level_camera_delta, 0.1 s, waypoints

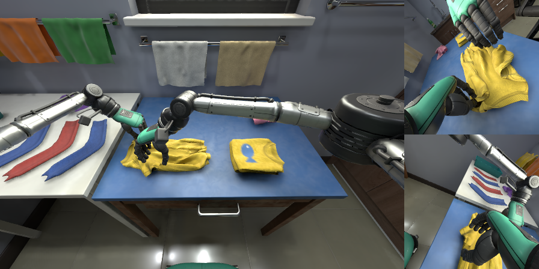R -151 382 263, -3 98 -17, -98 0 20, 52, tips 15 14 124, 21 80 125, 4 80 125, -12 81 121, -27 83 109. L -263 444 414, 0 100 -1, -100 0 -4, 0, tips 17 -47 124, 23 -62 126, 2 -49 125, -12 -48 122, -28 -50 109. Base. Head 0 33. Camera 1217, 0 71 70, 100 0 0

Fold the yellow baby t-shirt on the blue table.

R486508496498494501500t500500500i500500500m500500500r500500500l500500500 L500500501t503467480i497523491m503509495r500499500l500499500 B500499500 E499500
